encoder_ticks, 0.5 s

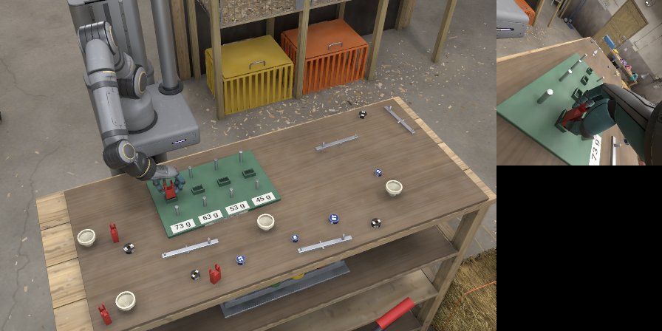R joints 34 24 24 106 32 62 -118, 434 14 67, 0 1 -100, 3 100 1, 21, tips 13 23 104, 20 57 105, 5 57 105. Torso joints 532. Base. Camera 1422 -141 1160, -65 26 -72, 38 93 -1
2437,2322,2316,3259,2408,2758,705,21,13,23,104,20,57,105,5,57,105,532,0,0,2048

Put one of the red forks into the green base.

2435,2343,2315,3266,2407,2734,692,7,14,35,100,19,51,104,5,52,103,532,0,0,2048
